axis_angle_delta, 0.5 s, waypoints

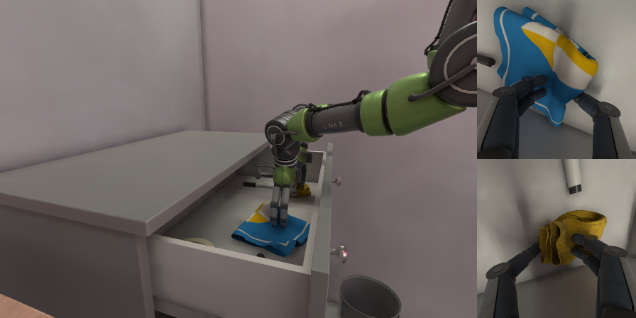R 474 -226 30, 0 -17 -99, -10 -98 17, 45, tips 0 -32 145, 12 31 147, -12 30 147. L 486 -3 21, 0 34 -94, 3 -94 -34, 25, tips 0 20 143, 12 -23 147, -12 -23 146. Base. Camera 384 572 328, 34 -91 -24, -94 -35 -2

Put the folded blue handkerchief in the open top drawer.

right position: 0.1 2.6 1.4; rotation: 0.95 0.30 -0.03 0.9; gripper: 4.6; thumb: 0.0 0.0 0.0; index: 0.0 0.0 0.0; middle: 0.0 0.0 0.0
left position: -0.2 -0.8 3.6; rotation: -0.99 -0.16 -0.01 4.8; gripper: 3.9; thumb: 0.0 1.1 0.3; index: 0.0 0.0 0.0; middle: 0.0 0.0 0.0
base: 0.0 0.0 0.0
